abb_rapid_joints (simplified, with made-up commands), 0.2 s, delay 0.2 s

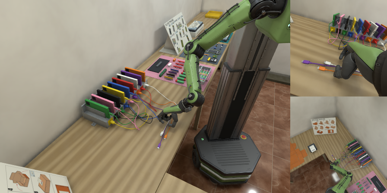R joints -22 44 86 -76 145, 260 -579 31, 29 -23 -93, -57 -82 3, 13, tips 17 27 107, 18 67 108, 6 44 74, -10 40 66. Torso joints 838. Base. Camera 940 -703 789, -78 2 -63, 4 100 -2
MoveAbsJ [-22.1,43.7,85.9,-76.2,144.6], v10, fine, tool0;
g_MoveTo 12.9;
Set_thumb [16.9,27.5,106.7];
Set_index [17.7,66.9,107.6];
Set_middle [6.5,43.9,73.9];
Set_ring [-9.8,40.2,65.6];
Set_torso [838.1];
Set_base [0.0,0.0,0.0];

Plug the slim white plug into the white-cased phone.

MoveAbsJ [-22.4,44.0,85.1,-74.4,144.4], v40, fine, tool0;
g_MoveTo 13.3;
Set_thumb [17.0,27.5,106.7];
Set_index [16.8,67.5,107.5];
Set_middle [5.7,44.0,73.4];
Set_ring [-9.8,40.2,65.7];
